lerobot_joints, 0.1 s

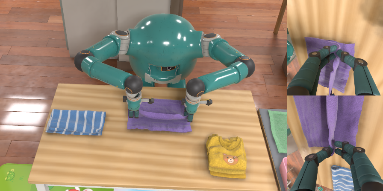R joints 138 59 -80 81 120 -107 58, 528 -136 844, -30 0 -95, 95 -1 -30, 0, tips 0 -8 146, 12 6 145, -12 6 147. L joints 140 53 -82 78 -60 106 58, 535 103 843, -29 1 -96, 96 -1 -29, 0, tips 0 11 145, 12 -3 147, -12 -5 147. Torso joints 220. Base. Camera 1653 -85 1993, -73 -1 -68, -3 100 2
{"right_j1.pos": 138.1, "right_j2.pos": 58.7, "right_j3.pos": -80.5, "right_j4.pos": 81.4, "right_j5.pos": 119.9, "right_j6.pos": -107.5, "right_j7.pos": 57.7, "right_grip.pos": 0, "right_thumb_x.pos": 0.0, "right_thumb_y.pos": -8.3, "right_thumb_z.pos": 145.6, "right_index_x.pos": 11.5, "right_index_y.pos": 6.3, "right_index_z.pos": 145.3, "right_middle_x.pos": -11.5, "right_middle_y.pos": 5.9, "right_middle_z.pos": 147.0, "left_j1.pos": 139.7, "left_j2.pos": 53.3, "left_j3.pos": -82.0, "left_j4.pos": 77.5, "left_j5.pos": -59.8, "left_j6.pos": 106.3, "left_j7.pos": 57.6, "left_grip.pos": 0, "left_thumb_x.pos": 0.0, "left_thumb_y.pos": 11.2, "left_thumb_z.pos": 145.2, "left_index_x.pos": 11.5, "left_index_y.pos": -2.9, "left_index_z.pos": 147.5, "left_middle_x.pos": -11.5, "left_middle_y.pos": -4.5, "left_middle_z.pos": 146.9, "t1.pos": 220.4, "forward.pos": 0.0, "left.pos": 0.0, "turn_left.pos": 0.0}

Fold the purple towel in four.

{"right_j1.pos": 136.9, "right_j2.pos": 56.8, "right_j3.pos": -80.9, "right_j4.pos": 77.7, "right_j5.pos": 119.4, "right_j6.pos": -108.3, "right_j7.pos": 55.5, "right_grip.pos": 0, "right_thumb_x.pos": 0.0, "right_thumb_y.pos": 1.0, "right_thumb_z.pos": 141.4, "right_index_x.pos": 11.5, "right_index_y.pos": 1.4, "right_index_z.pos": 143.5, "right_middle_x.pos": -11.5, "right_middle_y.pos": -3.1, "right_middle_z.pos": 143.1, "left_j1.pos": 138.6, "left_j2.pos": 51.6, "left_j3.pos": -82.3, "left_j4.pos": 73.6, "left_j5.pos": -60.0, "left_j6.pos": 107.2, "left_j7.pos": 55.2, "left_grip.pos": 0, "left_thumb_x.pos": 0.0, "left_thumb_y.pos": 1.1, "left_thumb_z.pos": 141.0, "left_index_x.pos": 11.5, "left_index_y.pos": 7.6, "left_index_z.pos": 142.4, "left_middle_x.pos": -11.5, "left_middle_y.pos": 2.9, "left_middle_z.pos": 143.3, "t1.pos": 220.4, "forward.pos": 0.0, "left.pos": 0.1, "turn_left.pos": 0.0}
